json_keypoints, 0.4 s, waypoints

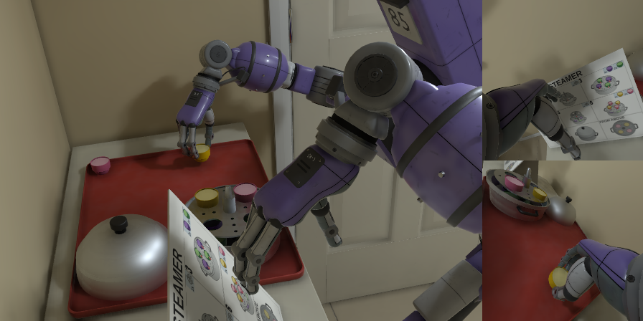R 412 -529 53, 0 0 -100, 87 50 0, 39, tips 15 20 124, 24 74 126, 6 74 125, -10 40 62. L 520 143 275, 0 0 -100, -100 0 0, 96, tips 15 12 123, 21 -106 124, 4 -106 125, -13 -107 122. Base. Camera 738 577 693, -31 -80 -51, -91 40 -7
{"right": {"points": [411.7, -529.0, 173.0, 386.2, -544.0, 52.9, 437.6, -514.4, 53.0], "thumb": [15.4, 19.5, 124.1], "index": [23.6, 73.6, 125.5], "middle": [6.4, 74.1, 125.1], "ring": [-10.0, 40.0, 62.2]}, "left": {"points": [520.0, 142.9, 394.9, 462.0, 142.9, 274.9, 578.0, 143.0, 274.8], "thumb": [15.1, 12.1, 123.1], "index": [21.1, -106.1, 124.1], "middle": [4.0, -106.2, 125.3], "ring": [-12.5, -106.9, 121.5]}, "base": [0.0, 0.0, 0.000]}

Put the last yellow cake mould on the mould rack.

{"right": {"points": [416.3, -457.0, 234.5, 397.5, -468.2, 114.4, 435.8, -445.7, 114.6], "thumb": [16.1, 31.0, 122.0], "index": [23.6, 67.1, 124.6], "middle": [6.4, 67.6, 123.4], "ring": [-9.9, 41.0, 57.3]}, "left": {"points": [519.8, 142.8, 395.1, 461.8, 142.7, 275.1, 577.8, 142.8, 275.1], "index": [21.2, -107.0, 123.5]}, "base": [-0.4, -0.1, 0.000]}
